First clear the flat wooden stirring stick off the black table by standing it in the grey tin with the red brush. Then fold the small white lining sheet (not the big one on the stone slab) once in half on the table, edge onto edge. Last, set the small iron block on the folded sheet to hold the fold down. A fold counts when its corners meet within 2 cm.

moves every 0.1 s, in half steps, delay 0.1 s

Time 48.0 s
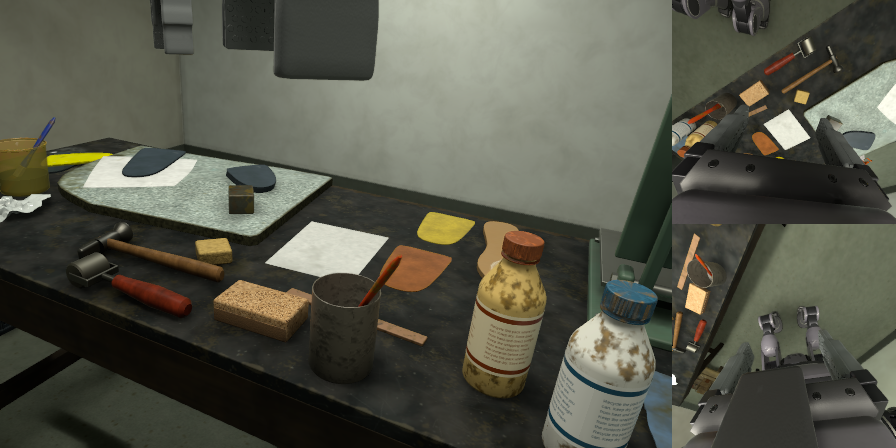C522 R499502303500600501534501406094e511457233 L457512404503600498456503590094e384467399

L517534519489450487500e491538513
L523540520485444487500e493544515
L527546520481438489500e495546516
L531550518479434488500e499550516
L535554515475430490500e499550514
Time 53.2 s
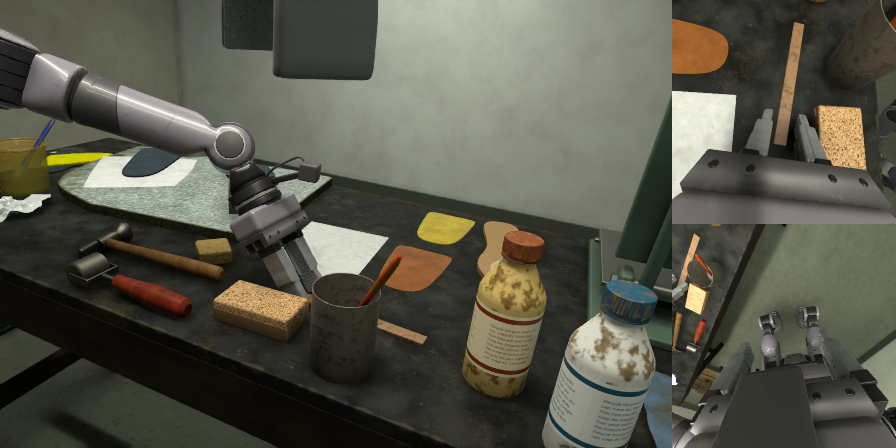C522 R499503303500600501534501406094e511457233 L499586398552581471451500413033e402520408

hold
hold
hold
L500500500500500500496
L500498500500500500467
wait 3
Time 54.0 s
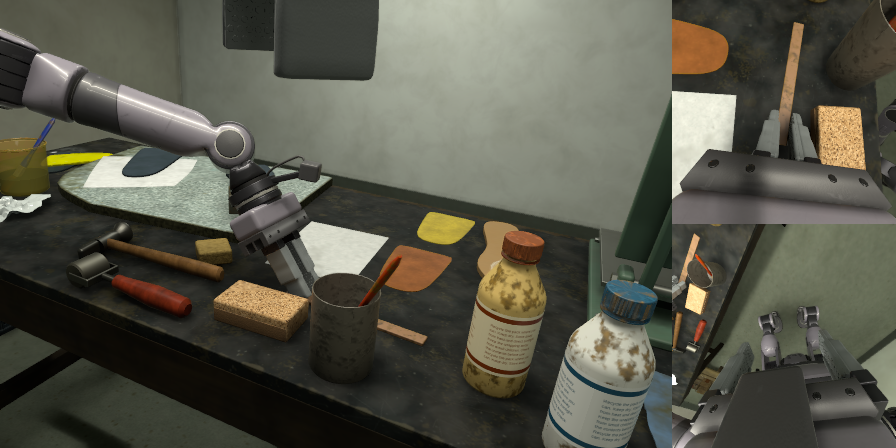C522 R499502303500600501534501406094e511457233 L499586398552581471451500413017e402520408

hold
L500492500502502500500
L502482502504504500500
L505462508510508501500
L511444515516514501500
L516424521524524502500
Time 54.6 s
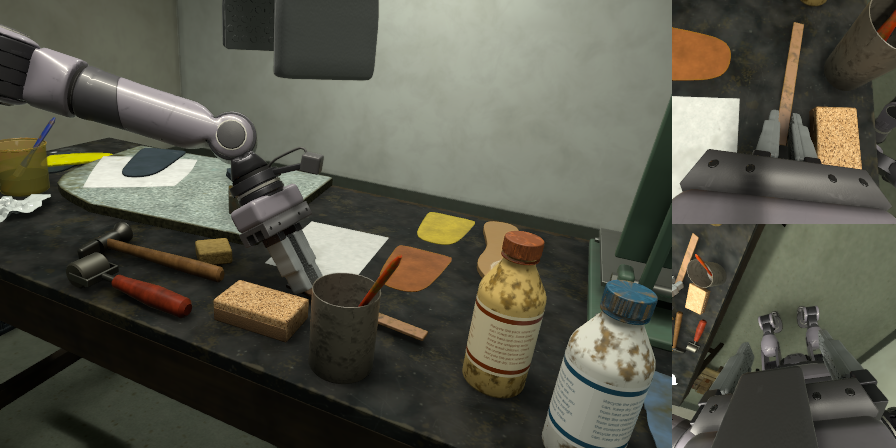C522 R499502303500600501534501406094e511457233 L499582399550582473448503414017e402518409

L518412525534532501500
L520404524540536501500
L523406520540538501500
L523408514542540501500
L521410508544540501500
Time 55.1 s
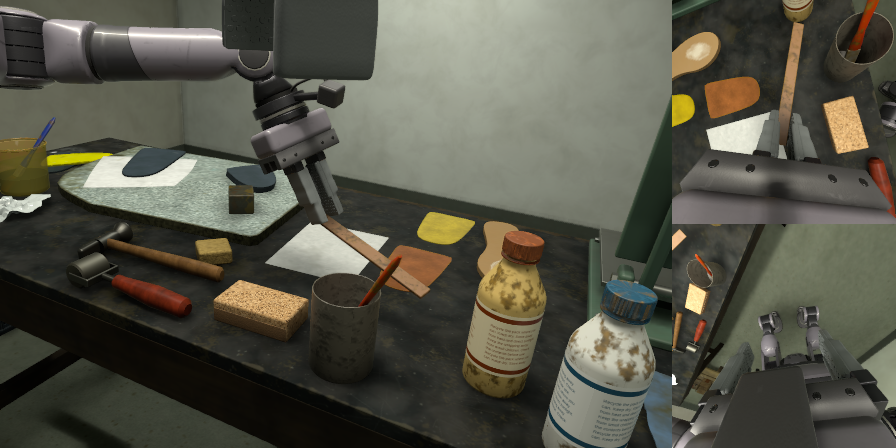C522 R499502303500600501534501406094e511457233 L504558405543589486426526438017e409514410

L518414497544540501500
L517418491542540501500
L515426483542538501500
L516430477544538501500e538474497
L514438471544540501500
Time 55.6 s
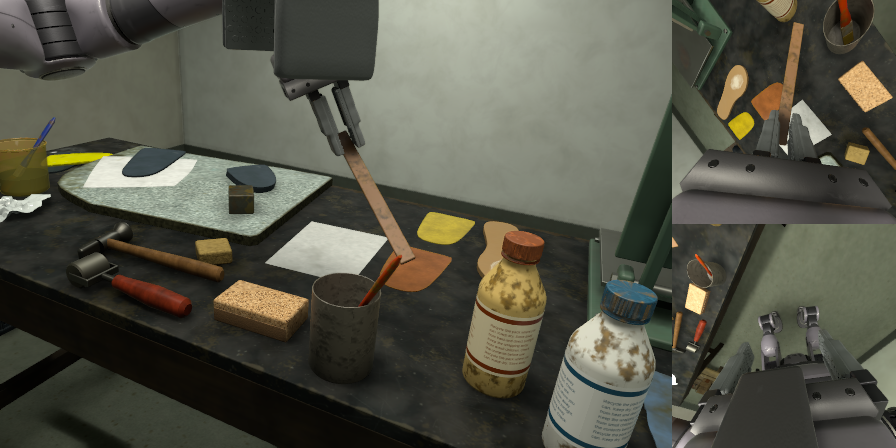C522 R499502303500600501534501406094e511457233 L509535405541591508410542484017e420510410

L513444465542540501500
L509452457542540503500
L510458453542540501500
L508466446542540501500
L508474442542538501500
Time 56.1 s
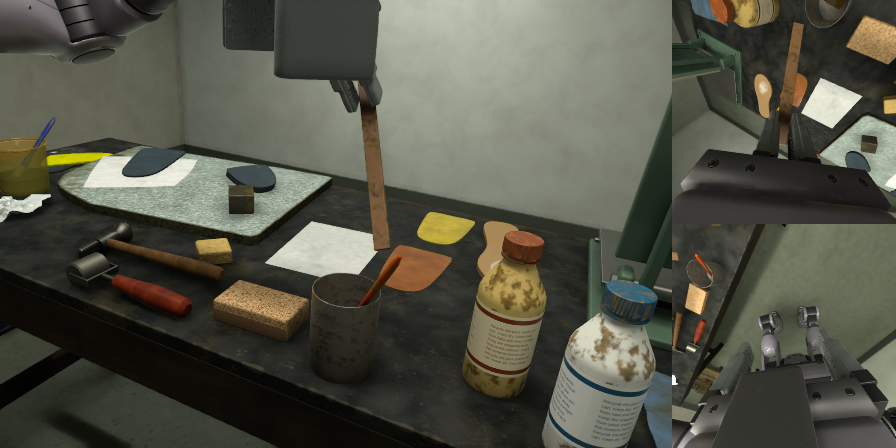C522 R499502303500600501534501406094e511457233 L513520394546584528414536536017e429504409

L507484440544540501500
L507492440542540501500
L504498444538536501500
L504502452532530500500
L503504464522522502500e515490493
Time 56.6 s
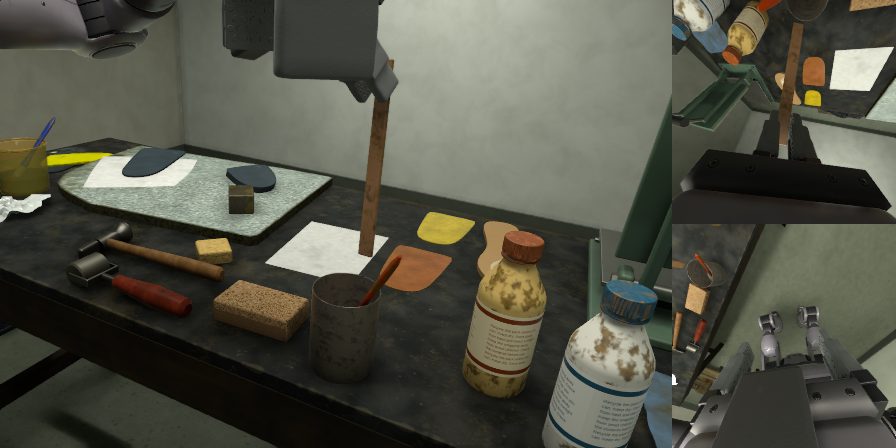C522 R499502303500600501534501406094e511457233 L514516378558571540434512574017e436502406

L502502478514512501500
L501502490506506500500
hold
hold
hold
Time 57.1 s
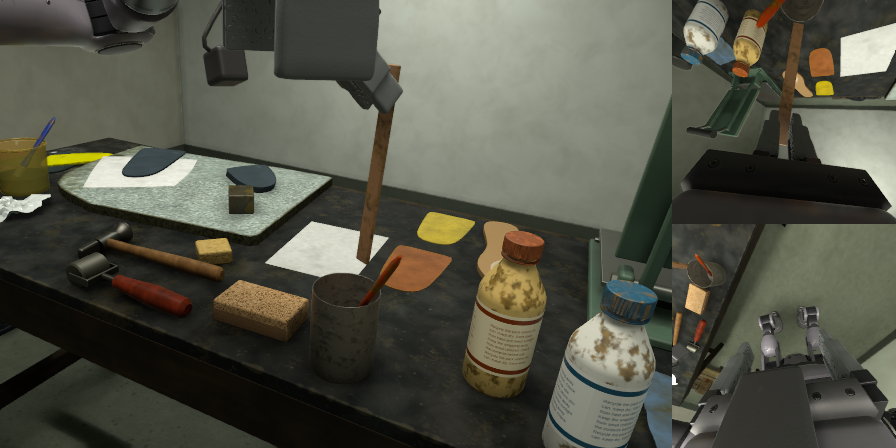C522 R499503303500600501534501406094e512457233 L515517373562566542443502582017e439501405

L500506500
L500514500
L498530498
L496542498
L496556496
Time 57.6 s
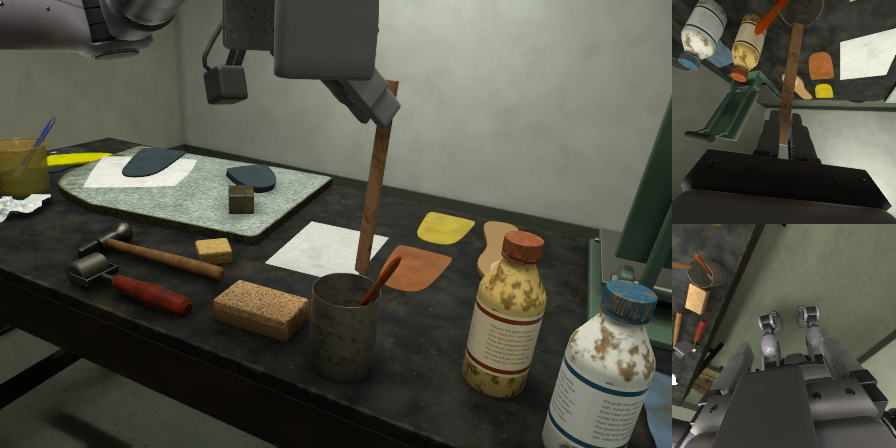C522 R499502303500600501534501406094e512457233 L515521373562566541443502582017e438503405

L496564496
L496568496
L496564496
L496556496
L496546496502500500500
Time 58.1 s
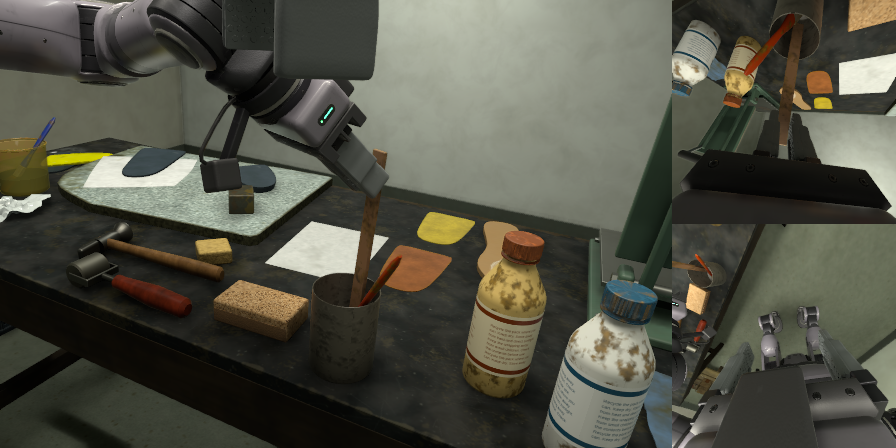C522 R499502303500600501534501406094e512457233 L514538371562566541443503582017e435511405

L498534498e498506502
L498522498e500502500
L500510500
L500506500
hold
